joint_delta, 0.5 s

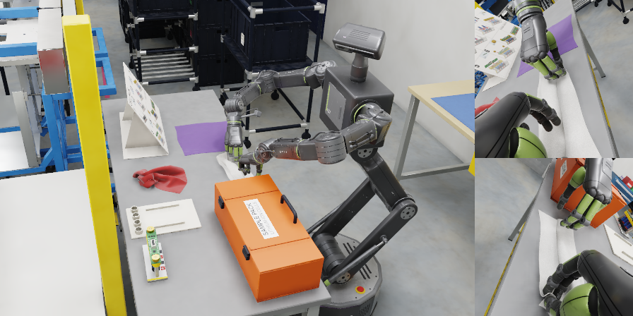R joints 58 46 -67 99 90 -59 -36, 462 -120 17, 1 3 -100, 20 98 3, 0, tips 16 43 122, 24 55 124, 7 55 124, -10 43 56, -22 42 51. L joints 102 38 -123 108 95 -24 -3, 449 59 47, 0 -4 -100, -38 92 -4, 43, tips 15 -18 124, 24 -76 125, 6 -76 125, -10 -40 66, -21 -39 60. Torso joints 417. Base. Camera 965 1687 1257, -22 -80 -55, -97 25 3

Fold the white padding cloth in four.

R499503501502501500499500t501512495i498494498m499493497r500500500l501499501 L451507558467609452309501t500500500r500500500l500500500 B500500500
